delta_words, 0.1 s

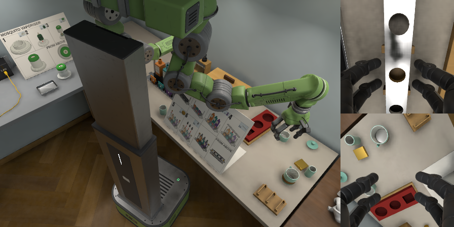R 464 803 599, 0 100 0, -99 0 -10, 56, tips 18 -36 146, 18 36 147, -18 36 147, -18 -36 146. L 61 1015 1251, 0 100 0, 76 0 66, 50, tips 18 33 147, 18 -33 147, -18 -33 147, -18 33 147. Base. Camera 1039, -1 75 66, 100 1 0

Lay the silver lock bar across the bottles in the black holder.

R right 0 open 1t500500500i500500500m500500500r500499500 L right 0 close 6t500496500i500504500m500504500r500496500 B500500500
